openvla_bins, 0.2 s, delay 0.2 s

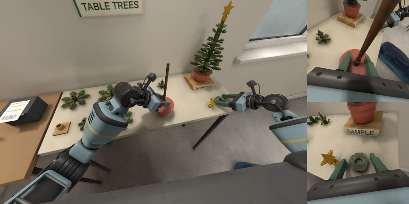R 379 -13 604, -52 -9 85, 77 -50 41, 70. L 54 -8 511, 70 8 71, 50 66 -56, 40. Base. Head -8 50. Camera 1272, 0 -64 -77

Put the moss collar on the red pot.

128 128 128 128 128 128 114 128 128 128 128 128 128 103 128 128 128 128 128
